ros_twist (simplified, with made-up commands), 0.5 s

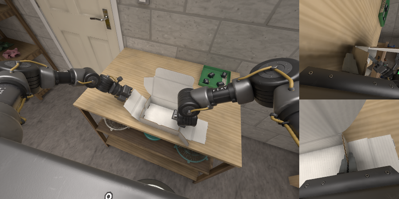R 520 -57 21, 48 -4 -88, -12 -99 -1, 2. L 561 216 42, 19 -74 -65, -8 -67 74, 0. Base. Head 15 52. Camera 120 21 665, 59 16 -79, 27 -96 0

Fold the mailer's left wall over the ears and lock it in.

right_twist: {linear: {x: -0.001, y: 0.001, z: 0.001}, angular: {x: -0.01, y: 0.00, z: 0.00}}
right_gripper: {position: 0.000}
left_twist: {linear: {x: -0.011, y: -0.049, z: 0.013}, angular: {x: -0.04, y: -0.31, z: 0.34}}
left_gripper: {position: 0.056}
cmd_vel: {linear: {x: 0.000, y: 0.000}, angular: {z: 0.000}}
head: {pan: 0.00, tilt: 0.00}
